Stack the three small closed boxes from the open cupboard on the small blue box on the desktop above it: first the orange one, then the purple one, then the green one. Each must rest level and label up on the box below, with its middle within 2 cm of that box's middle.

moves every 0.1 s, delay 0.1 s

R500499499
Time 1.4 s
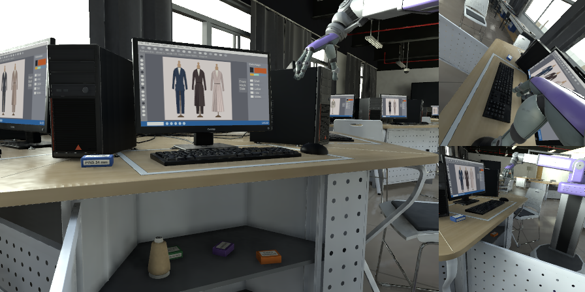C506 R575471499500600500401500485093t515490622i521603619m504605623r487605619l472601598e608423483

hold
Ri501500500r500493502l500498501
Ri502500500m501500500r500464501l501481507
Rm502500500r501442485l504457503
Ri502500500m502500500r503438464l509439482
Rr504460461l509450468
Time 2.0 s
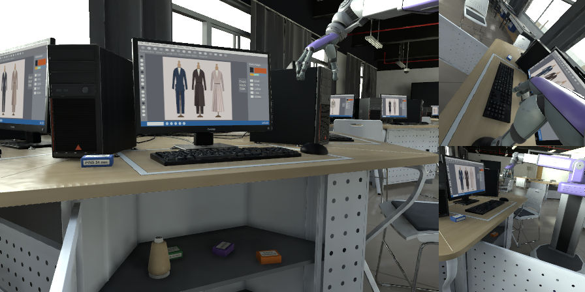C506 R575471499500600500401500485093t515490622i523603619m505605623r487572621l473583605e608423483

Rr503482471l507473470
Rr501495487l503492483
Rr500498494
R495500493501502499500t500504500i500497501m500496500l501499497
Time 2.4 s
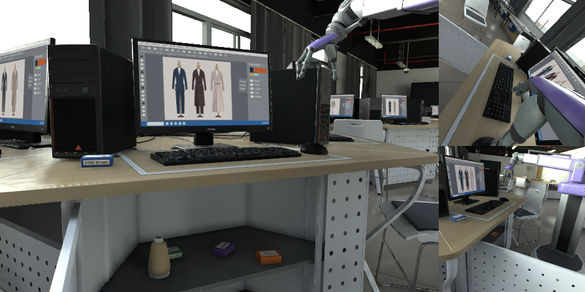C506 R575471499500600500401500485093t515490622i524603619m506605623r491532580l481533573e608423483

R487501482503506498500t500505500i500496501m500495500r500500498
R477503469505511497500t500505500m500495500
R469504460507516496500t500504500m500496500
R464505457508518495500
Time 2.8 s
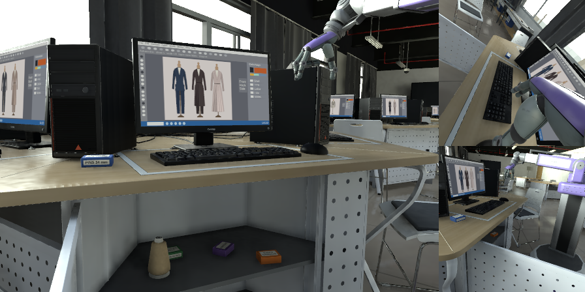C506 R571471493503600503400503493090t515495622i524600620m506601623r491531578l481532571e604423473

R462506458508518495500i500497501m500499500
R458507463507518495500m500499500
R454507469507519494500
R454507472506519493500i500501500
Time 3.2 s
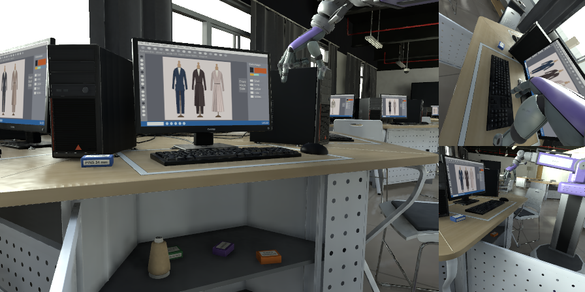C506 R554474476514598512403511523085t515497622i524597621m506598623r491531578l481532571e585425444

R455508471506519494500i500501500
R460509468507518495500
R464510465508518495500
R468510462508518496500
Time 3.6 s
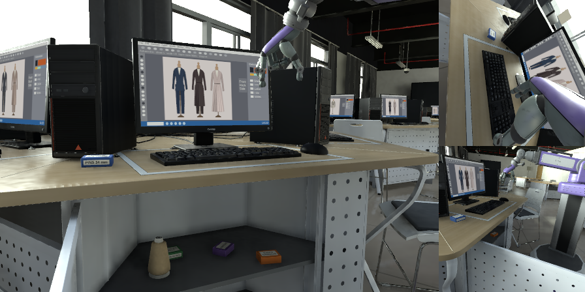C506 R538477466525596516412515545085t515497622i524598621m506598623r491531578l481532571e570427431

R473511460508519497500
R478511456509519497500
R482512453510518497500
R487512449511517498500
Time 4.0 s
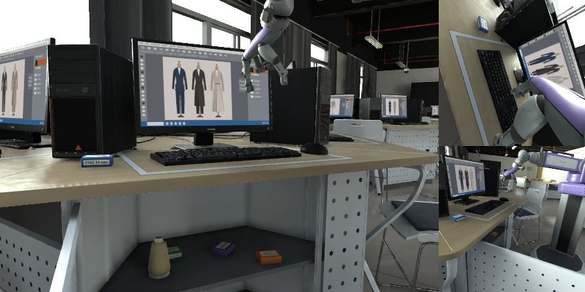C506 R527482447536591520430512570085t515497622i524598621m506598623r491531578l481532571e551433406

R492513447511517499500
R497513444511517499500
R501513443511517500500
R504512448510514500500
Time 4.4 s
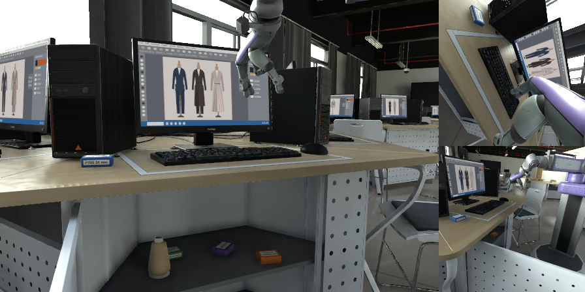C506 R524487428542588525446502584085t515497622i524598621m506598623r491531578l481532571e545440388

R506510458508511500500
R505506474504507500500
R503503488501504499500
R501500498
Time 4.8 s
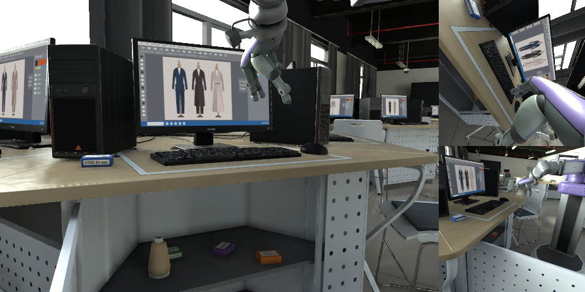C506 R526491411545585529460490591085t515497622i524598621m506598623r491531578l481532571e542446370

hold
hold
hold
hold
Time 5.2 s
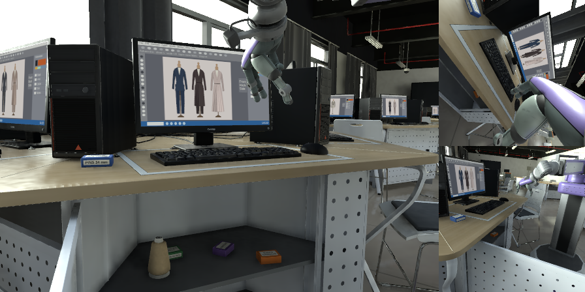C506 R526491410546584528461491592085t515497622i524598621m506598623r491531578l481532571e542446370

R500500501
R500503501e501504501
R501507500e501507500
R501510500e501511500
R500513500e500514499
R500516501e500517501
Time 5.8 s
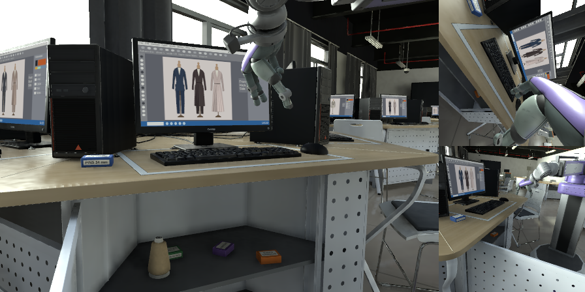C506 R526494410546584528461491592085t515497622i524598621m506598623r491531578l481532571e542451370

R500519501e501520500
R501523500e501523500
R501526500e501526499
R500525500e500525500
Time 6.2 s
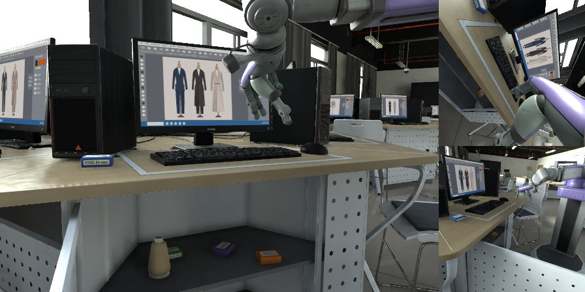C506 R526502410546584528461491592085t515497622i524598621m506598623r491531578l481532571e542457370

R500524500e500524500
R500521500e500521500
R501518500e502519501
R501517501e501518500
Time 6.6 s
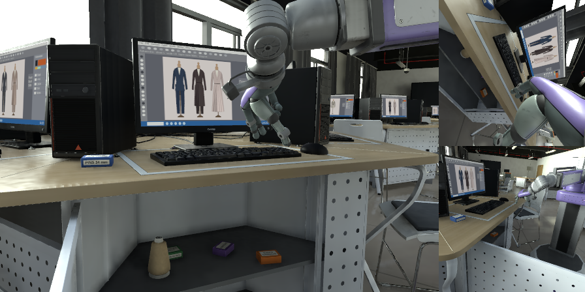C506 R526511410546584528461491592085t515497622i524598621m506598623r491531578l481532571e541466370

R501517501e501518500
R500518500e501519500
R500517500e501518500
R500516500e501517500
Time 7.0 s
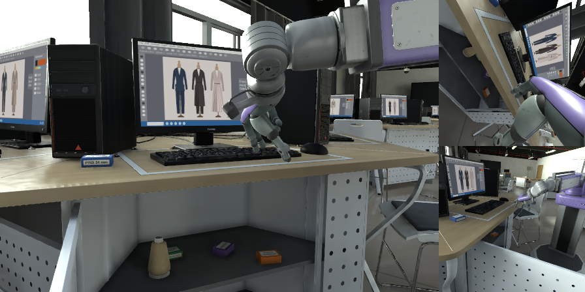C506 R526520410546584528461491592085t515497622i524598621m506598623r491531578l481532571e541476370

R501516501e501517501
R501519500e501520500
R500520500e500522499
R500522500e500523500
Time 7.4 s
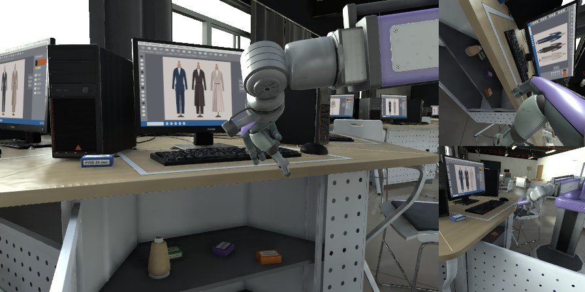C506 R526526410546584528461491592085t515497622i524598621m506598623r491531578l481532571e542481370

R500523501e501524500
R501523501e501523500
R500520500e501521500
R500519500e501520500
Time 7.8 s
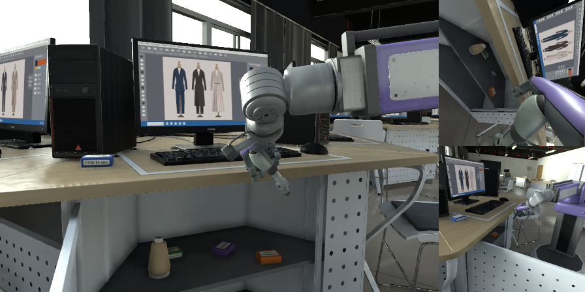C506 R526535410546584528461491592085t515497622i524598621m506598623r491531578l481532571e542490370

R500518500e501519500
R501517500e501518500
R501520500e501521500
R500522500e501523500
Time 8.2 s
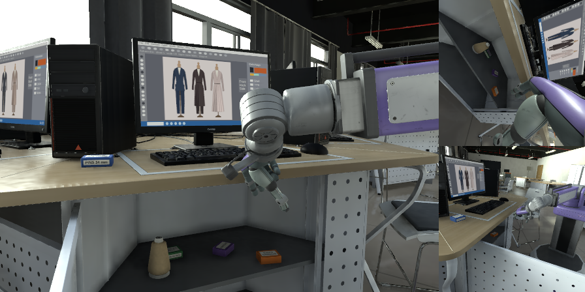C506 R526544410546584528461491592085t515497622i524598621m506598623r491531578l481532571e542500370

R500520501e501521501
R500519501e501520501
R501520500e501521499
R500521500e501522499
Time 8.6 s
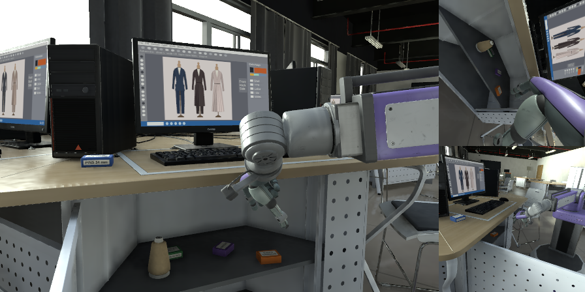C506 R526553411546584528461491592085t515497622i524598621m506598623r491531578l481532571e542509370

R500519500e501520500
R500519500e501520500
R501519500e501520499
R501520500e501521500
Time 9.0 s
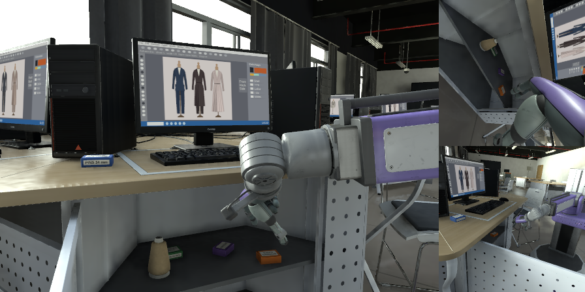C506 R526561410546584528461491592085t515497622i524598621m506598623r491531578l481532571e542517370

R500521501e501522500
R500520501e501521501
R500520500e501521500
R501520500e501521499
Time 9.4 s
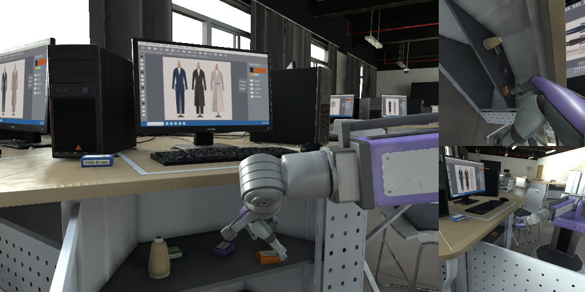C506 R526569411546584528461491592085t515497622i524598621m506598623r491531578l481532571e542525370

R500522500e501523500
R500522500e501523500
R500520500e501521500
R501519500e501520500
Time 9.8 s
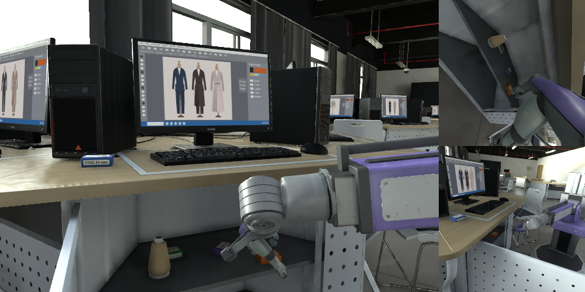C506 R526578410546584528461491592085t515497622i524598621m506598623r491531578l481532571e541534370

R500521500e501522501
R500521500e501522500
R500518500e501519500
R501515501e501516500
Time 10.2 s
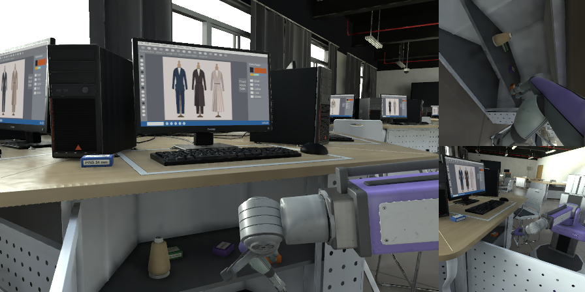C506 R526586410546584528461491592085t515497622i524598621m506598623r491531578l481532571e542542370

R500512501e501514500
R500508500e501510500
R500504500
hold
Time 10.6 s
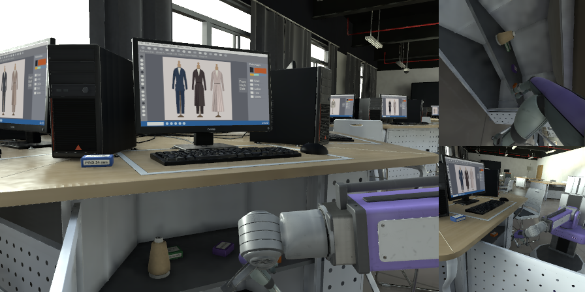C506 R526591410546584528461491592085t515497622i524598621m506598623r491531578l481532571e542546370

hold
R503503512501501501500
R507506525502501501500
R511508539503502500500
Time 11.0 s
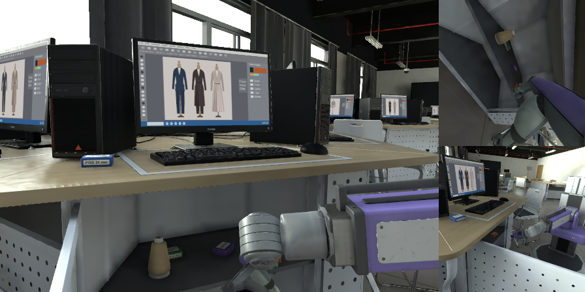C506 R527592415546584528462490592085t515497622i524598621m506598623r491531578l481532571e543547374

R513508547504502500500
R514509552505503499500
R513509552505503499500
R510510553505503499500
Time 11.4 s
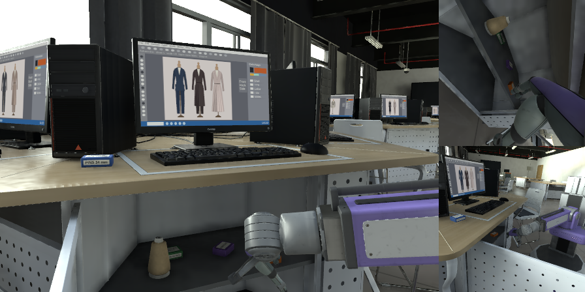C506 R532595435548582531465485593085t515497622i524598621m506598623r491531578l481532571e545552388

R508510555505504499500
R506510555505504498500
R504511554505504497500
R503511555505505497500
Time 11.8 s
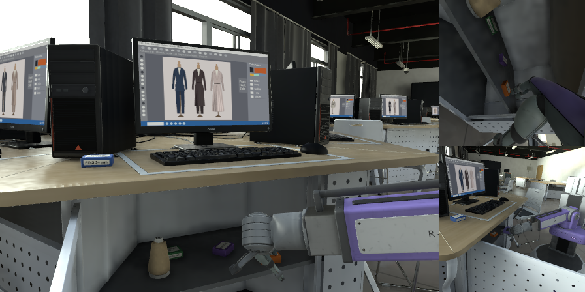C506 R535599454551579533470481593085t515497622i524598621m506598623r491531578l481532571e544556401

R502511555505505497500
R501511555505505496500
R500511555504505496500
R500511555504505496500
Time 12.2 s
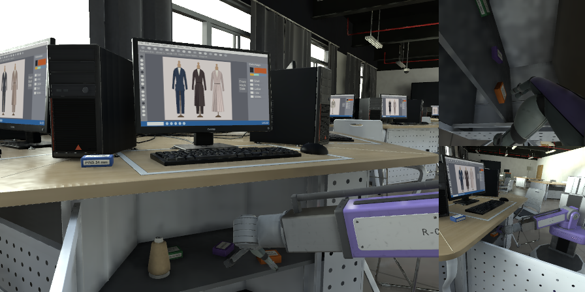C506 R535604479559574533476477594085t515497622i524598621m506598623r491531578l481532571e537565424

R500511554504505497500
R500510549504505497500
R500508541503504497500
R499506531503503498500
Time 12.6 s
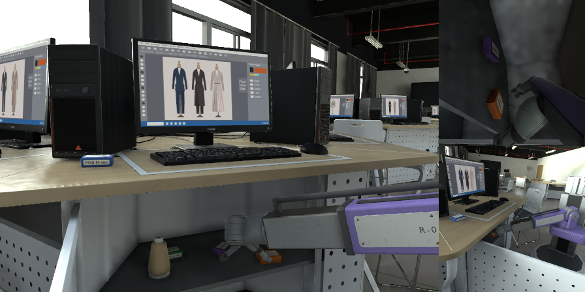C506 R536608499564570532482474595085t515497622i524598621m506598623r491531578l481532571e531571442

R499504522502502498500
R500501512
hold
hold
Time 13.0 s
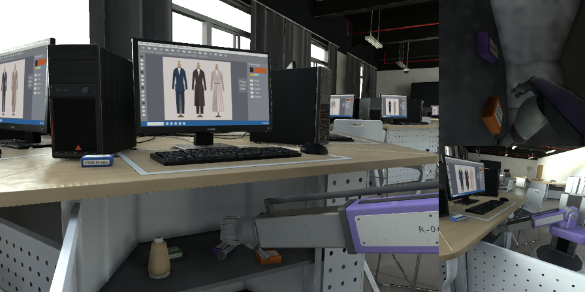C506 R536609505566568531483473595085t515497622i524598621m506598623r491531578l481532571e529573448

hold
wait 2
R502506502495500499500t500503500i500497501m500497500
R505512504490499498500t500505500i500495501m500495500
R508515506487499498500
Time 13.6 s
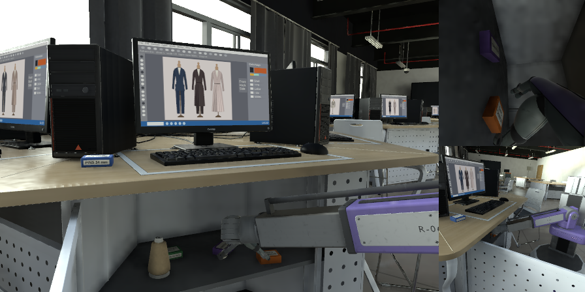C506 R537612505567569527482479596081t515499622i524595622m506596623r491531578l481532571e530573450

R508514506487499498500t500505500i500496501m500495500
R507512506488499498500t500504500i500496501m500495500
R506510504490499499500t500504500i500493501m500495500
R504507503493499499500t500503500i500493501m500495500
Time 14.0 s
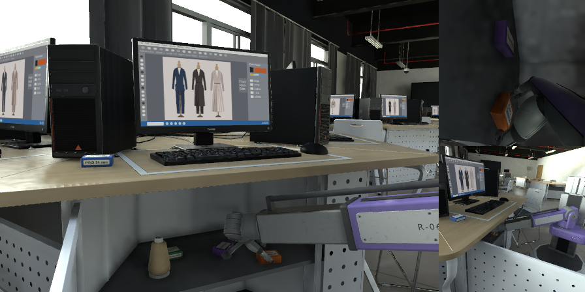C506 R539617507569571517480496598070t515504622i524589623m506590623r491531578l481532571e531573456

R503505502496500499500t500503500i500495500m500495500
R502502501t500503500i500496500m500495500
Rt500503500m500495500
Rt500503500i500496500m500495500
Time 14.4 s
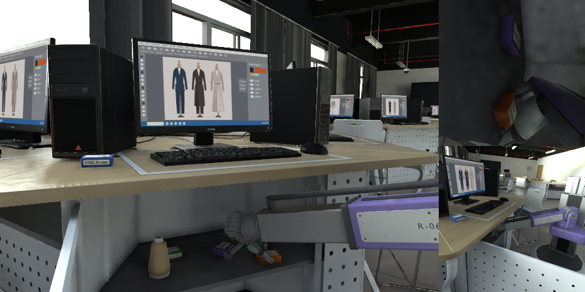C506 R540619508569571514480500598061t515508622i524583623m506584623r491531578l481532571e532574458

Rt500504500i500496500m500495500
Rt500504500m500495500
Rt500504500i500496500m501495500
Rt500504500i500496500m501495500
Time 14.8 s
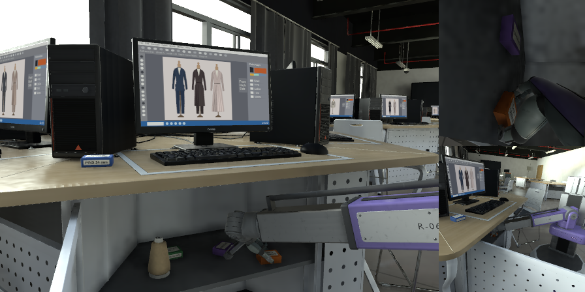C506 R540619508569571514480500598052t515512622i524580623m506579623r491531578l481532571e532574458

Rt499500500i500496500m500499500
Rt500499500i500495500
Rt500505499i500498499m500497499r500500499
Rt501512499i499496500m500494499r500499496l501500497
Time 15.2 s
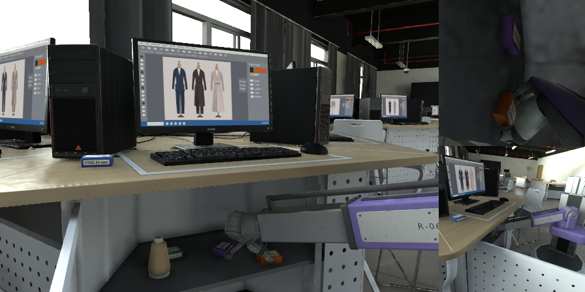C506 R540618508569571514480500598049t515513622i524576623m506577623r491531578l481532571e532574458

Rt501517497i499494499m500492498l502499496
Ri499493499r500499496
Ri499491499m500491498r500499496l502500496
Rr500499496l502500496
Rr500499496
Rr500499496l501500496
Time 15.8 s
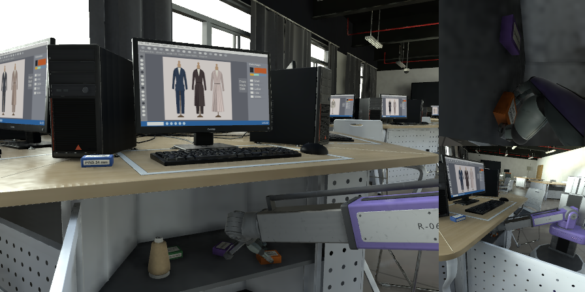C506 R540619508569571514480500598046t515514622i524576623m507576623r492530572l483531564e532574458

hold
Rr500499496l500500496
Rr500499496l500500496
hold
R501496499r500500496
R501492499
R497487497503499501500
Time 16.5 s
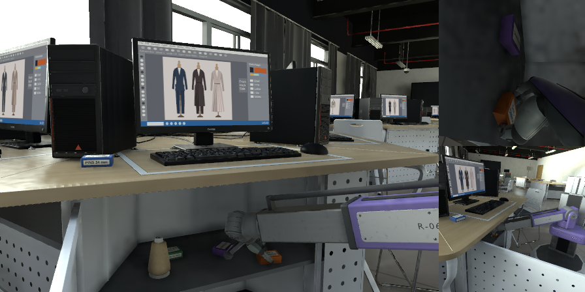C506 R540618508569571514480500598046t515514622i524576623m507576623r492528566l483531557e532574458

R491484493508499502500r500501497l501500500
R489485492510500502500
R493491495
R498497499502500500500
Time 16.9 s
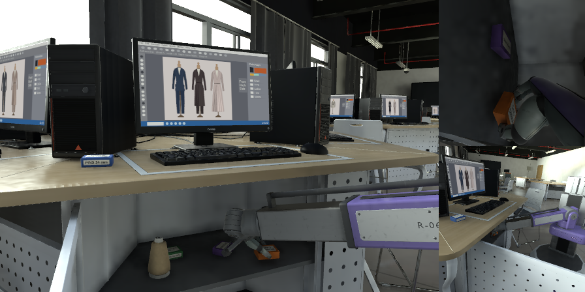C506 R538613506568571521480491598046t515514622i524576623m507576623r492529564l483531556e531571453

hold
hold
R500496487501497500500
R500492473502494500500
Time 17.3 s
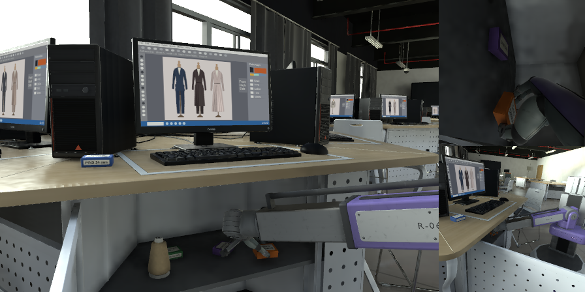C506 R537612505568570522480489597046t515514622i524576623m507576623r492529564l483531556e530571452

R498486457503491500500
R496482449502490499500
R493479445501489499500
R491477445501489499500
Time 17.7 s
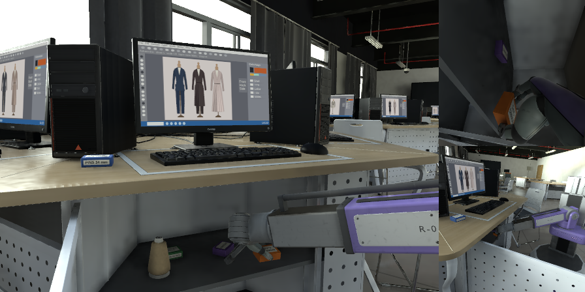C506 R535605486564569534465486593046t515514622i524576623m507576623r492529564l483531556e536566430

R489475446500489499500
R487474447499489499500
R486474448499489499500
R485474449499489499500
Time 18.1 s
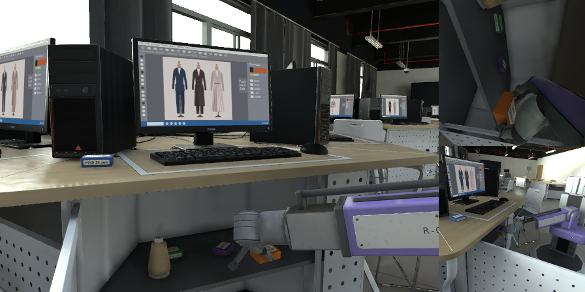C506 R530595464558568544451486586046t515514622i524576623m507576623r492529564l483531556e539557409

R485473450498490499500
R484472449498490499500
R484471450499490499500
R483471451499489499500
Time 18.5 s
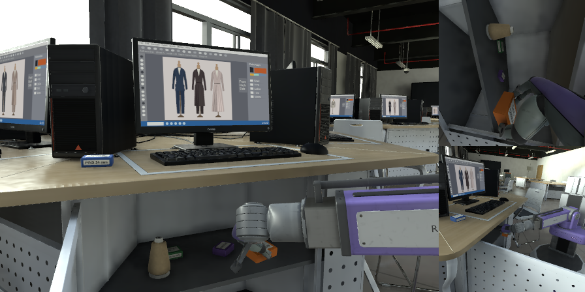C506 R525586447553568551440488579046t515514622i524576623m507576623r492529564l483531556e541550395

R483470451499489499500
R483468453499489499500
R483466454499489498500
R482464456499489498500
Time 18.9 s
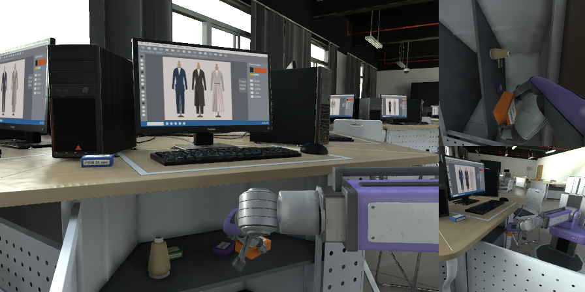C506 R518574428546568558428489569046t515514622i524576623m507576623r492529564l483531556e542540379

R481461460499488499500
R481457464498488499500
R480454468498488499500
R479452471499488499500
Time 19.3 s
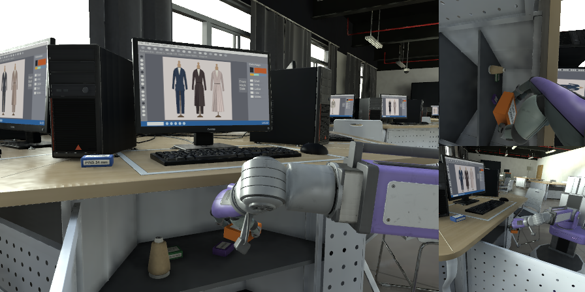C506 R510558412537568564418492556046t515514622i524576623m507576623r492529564l483531556e542528367

R479451475499487500500
R477449478499486500500
R474449483499486500500
R471451489499486499500
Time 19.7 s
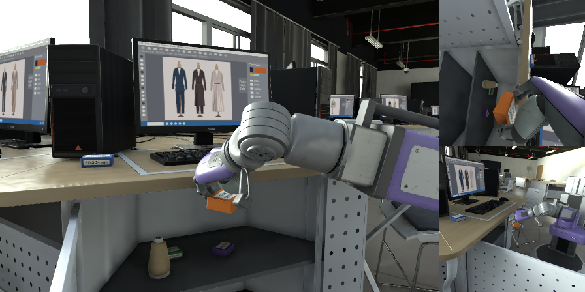C506 R500536401524569569408493538046t515514622i524576623m507576623r492529564l483531556e539507359

R466456499499486499500
R462462510500485499500
R458469519500485500500
R455475526499485500500i500492499m499491498
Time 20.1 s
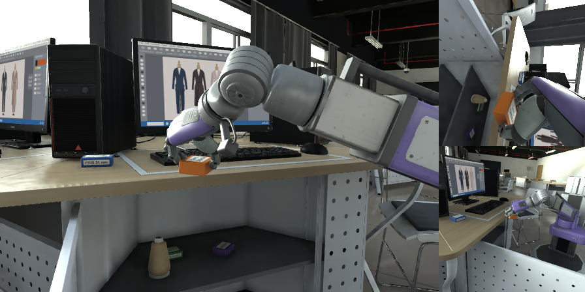C506 R486521402512569571402495521046t515514622i524576623m507576623r492529564l483531556e533495362

R454481530499486500500
R455484533500486500500
R456487534500486500500
R456488535499486500500
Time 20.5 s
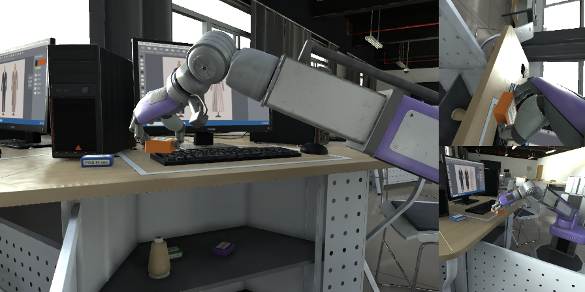C506 R465513416497570572400497500046t515514622i524576623m506576623r492529564l483531556e517485379

R456490536499487500500
R455490537500487500500
R455492537500486500500
R455494537500486500500
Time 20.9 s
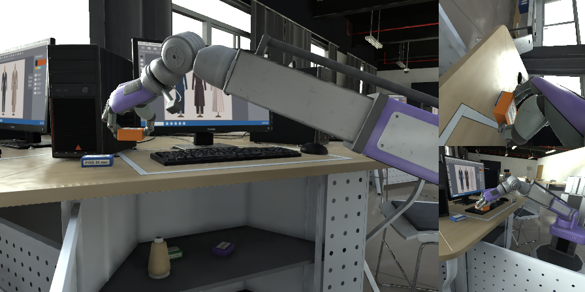C506 R446509429485570570402498481046t515514622i524576623m506576623r492529564l483531556e503480397

R455497537499485500500
R456501536499484500500
R463508532500485500500
R470514526500486500500
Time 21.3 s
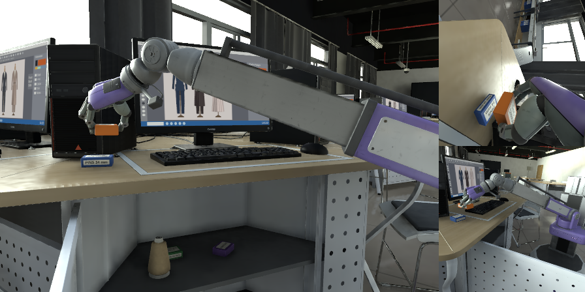C506 R428509443472571565408499462046t515514622i524576623m506576623r492529564l483531556e489479416

R481518517500489500500
R491517509500492500500
R497512504
hold
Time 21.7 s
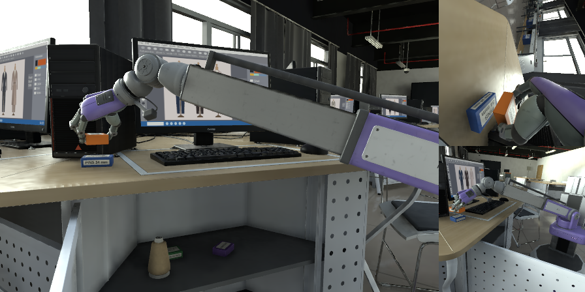C506 R422516448465571561413499451046t515514622i524576623m506576623r492529564l483531556e485485424

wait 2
R501499500
R501500500499499500500
R503506501
R504512501498498500500
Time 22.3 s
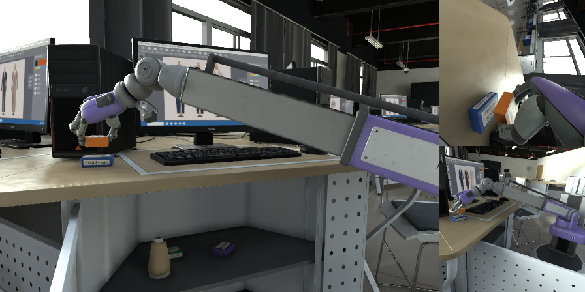C506 R422516448464571560413499450046t515514622i524576623m506576623r492529564l483531556e485486425

R504514501
R503512501499498500500
R502508500
R501504500
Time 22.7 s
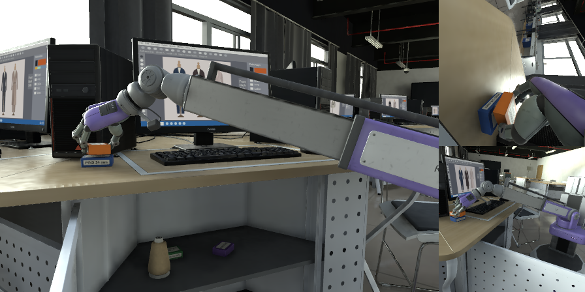C506 R423521448463572559414498449046t515514622i524576623m506576623r492529564l483531556e487489426

hold
R501500500
hold
hold
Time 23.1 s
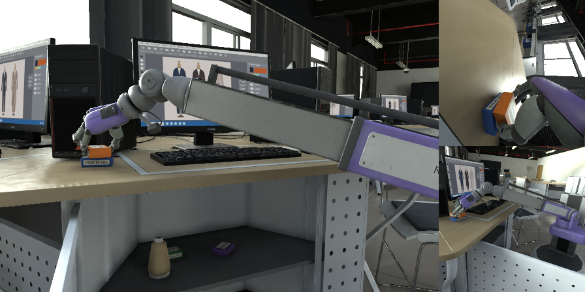C506 R423523448463572558414498448046t515514622i524576623m506576623r492529564l483531556e487491426

hold
Rt501508499i500496500m500496499r500500499
Rt501500500i500501500m501500500r500500499
R500499500500499501500t500499500m500501500r499500500
Rt500499500r499500500
Rt500499500i500501500m499501500r500500499
Rt500499500r500500499
